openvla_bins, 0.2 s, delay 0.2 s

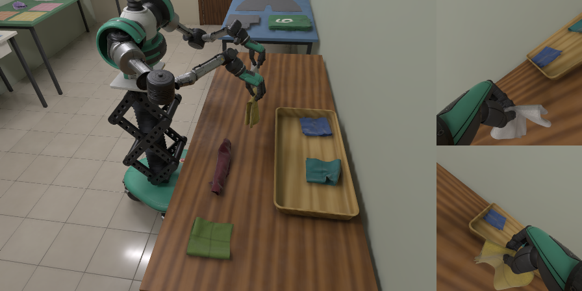R 166 -219 1298, 14 76 64, 98 0 -21, 0, tips 15 41 123, 21 55 125, 4 56 125, -13 51 122, -28 54 109. L 204 -412 1515, 14 75 64, -98 2 19, 0, tips 13 -36 125, 21 -49 125, 2 -49 126, -12 -47 121, -28 -49 110. Base. Camera 1680, -3 -75 -66

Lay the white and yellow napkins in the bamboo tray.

128 128 128 128 128 128 0 128 128 128 128 128 128 128 128 128 128 128 128 128 128 128 128 128 128 128 128 128 1 128 128 128 128 128 128 128 128 128 128 128 128 128 128 128 135 80 127
